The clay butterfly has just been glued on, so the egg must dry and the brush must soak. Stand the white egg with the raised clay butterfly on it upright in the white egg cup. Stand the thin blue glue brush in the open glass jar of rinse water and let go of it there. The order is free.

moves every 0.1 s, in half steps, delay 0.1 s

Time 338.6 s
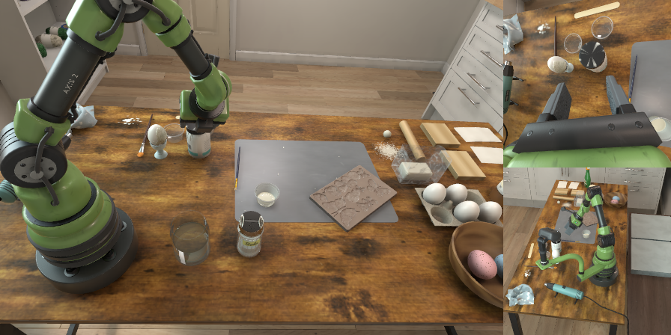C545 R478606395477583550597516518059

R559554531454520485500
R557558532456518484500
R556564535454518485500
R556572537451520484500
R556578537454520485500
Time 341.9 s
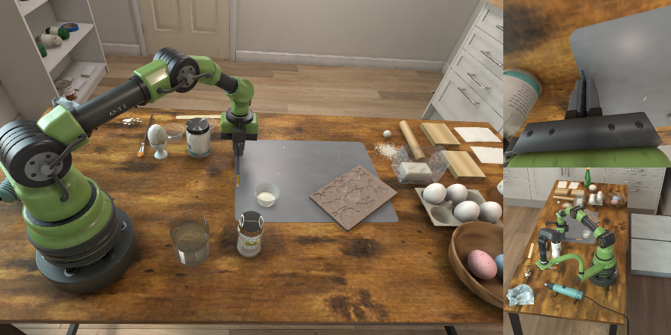C545 R499637406500600495600500509004

R486454456473426502500
R485458454472424504500
R487458454470426507500
R486458452469428509500
R487458449468428512500
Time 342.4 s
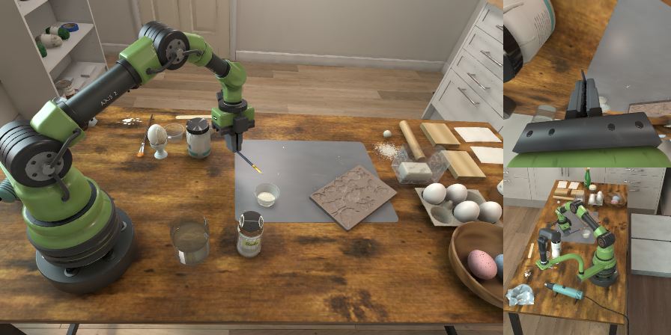C545 R496627396506597477580509559004

R487458447465428515500
R489458447463428516500
R489458447464430518500
R490458444463432520500
R490458444462434523500
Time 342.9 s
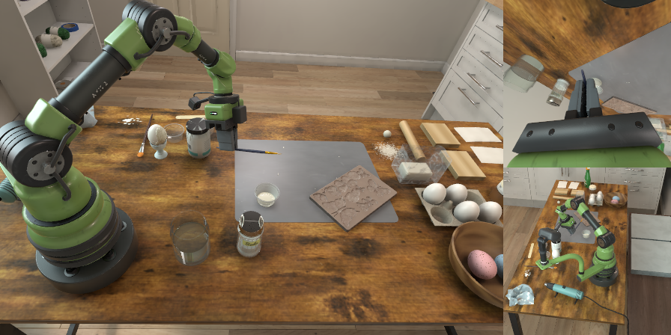C545 R493617383514589456532538587004

R492458443460436524500
R492460445460436525500
R494460445459438526500
R494460445457440529500
R496460444455442529500
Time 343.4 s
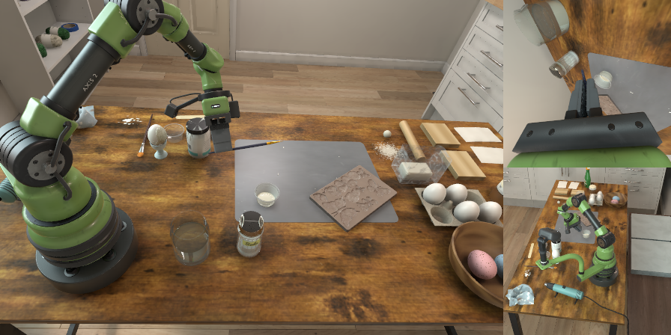C545 R491609372523578441486562577004

R497460446454444532500
R499460447452444533500
R501462451451446535500
R503464450450448538500
R503464452448452539500
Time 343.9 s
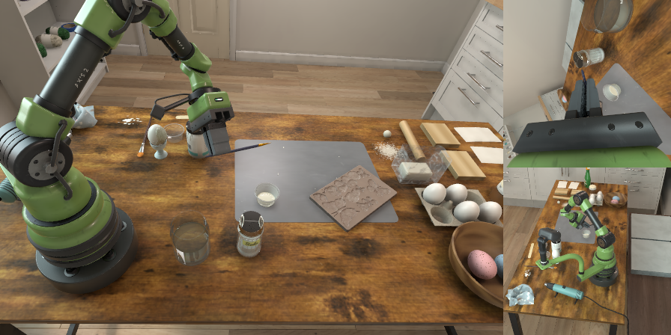C545 R491600361533562429443573537004

R504466454448454539500
R505466456446456539500
R505468457447458541500
R506470459445462542500
R508472463446464544500
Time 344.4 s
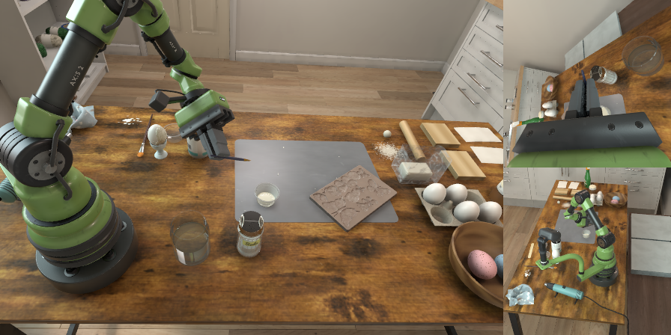C545 R492593350543543421418556486004

R508474465444466544500
R509476467444466544500
R510478471442468545500
R509480473442470545500
R509482473442474545500
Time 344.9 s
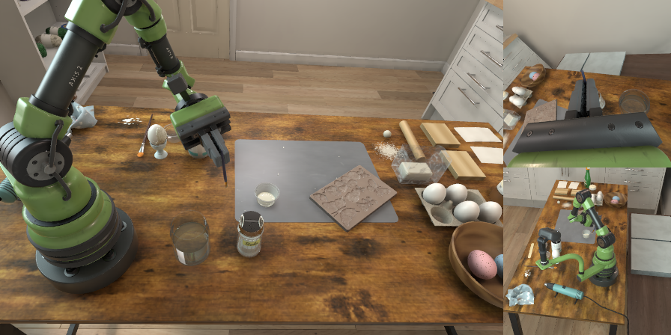C545 R494588343553525419415512449004

R509484473446478544500
R507492474456484536500
R504500475469492525500
R502504482483496513500
hold
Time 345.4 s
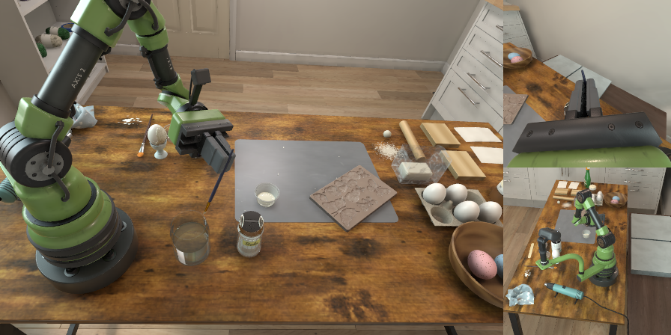C545 R495586337558513420425470441004

hold
hold
R493520498
R483544496500502500500
R474574493
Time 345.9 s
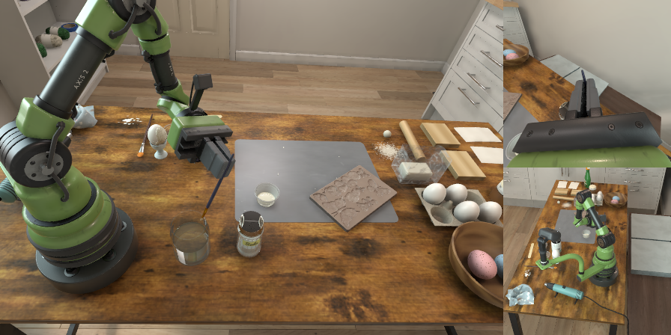C545 R494589336558512420425468441004

R467594491
R466596489
R469586490
R476564494
R483546496
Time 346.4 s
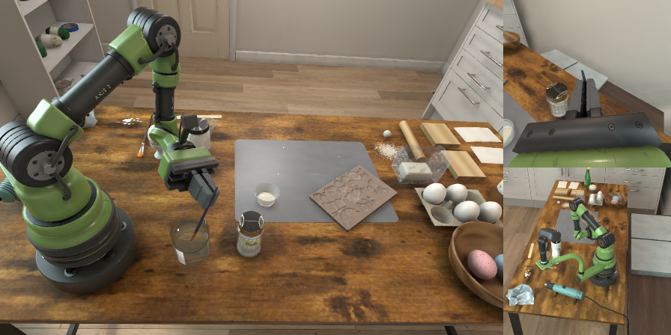C545 R488608335558512419425468442004

R490530497
R495518498
R497510499
hold
hold
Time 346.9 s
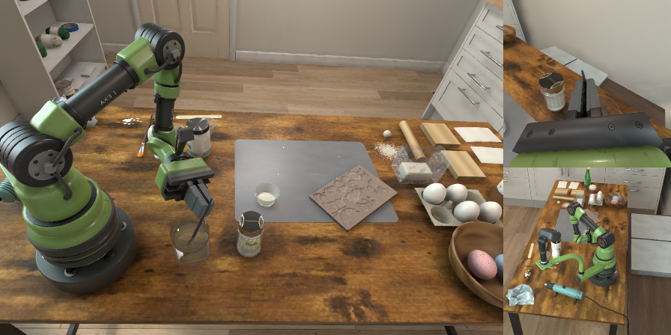C545 R486612334558512419425468442004

hold
R500500500500500500530
hold
hold
hold
hold
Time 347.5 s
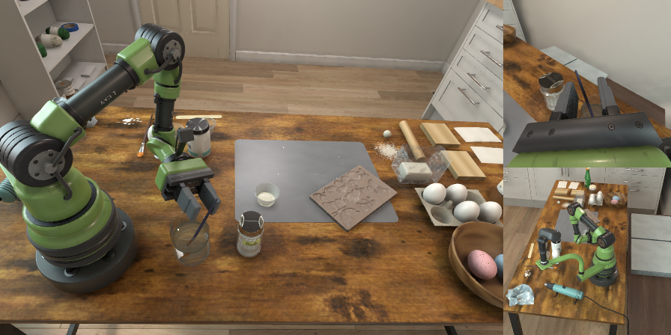C545 R486612334558512419425468442034

hold
R487490518
R473478538
R461454555
R456436559
R464430547
R476440532
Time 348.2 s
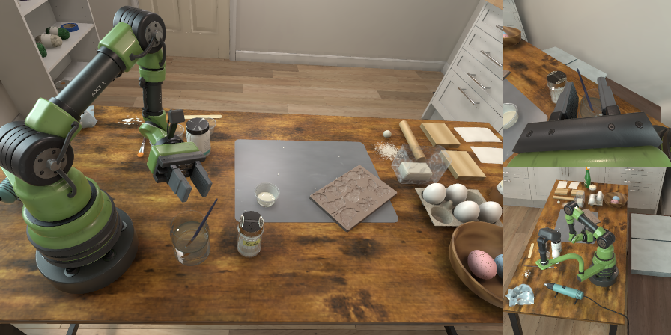C545 R480604343558513419425468441034

R489462515
hold
R498494501
hold
hold
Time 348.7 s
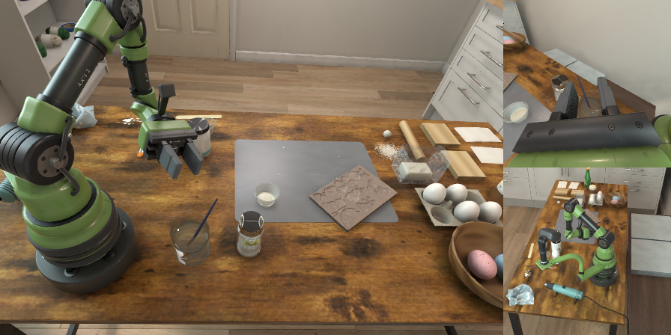C545 R478597346558513419425468442034

hold
hold
hold
hold
hold
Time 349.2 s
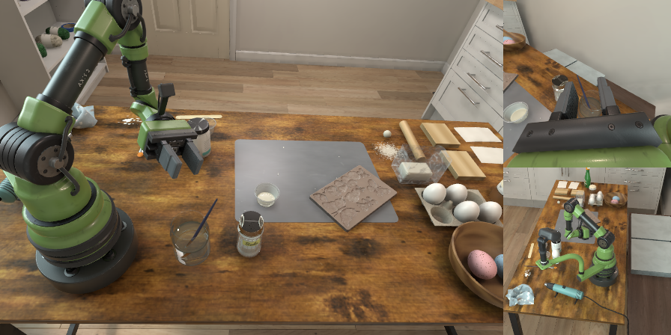C545 R478597346558512419425468442034

hold
hold
hold
hold
hold
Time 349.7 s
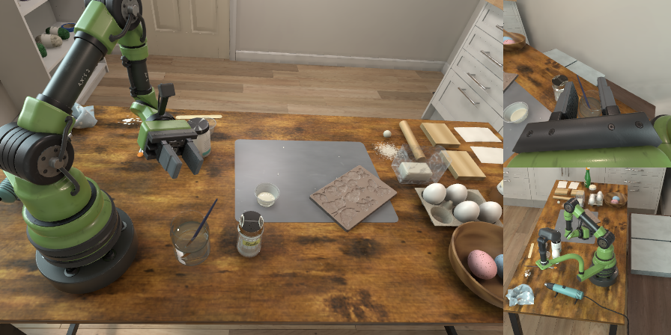C545 R478597346558512419425468442034

done
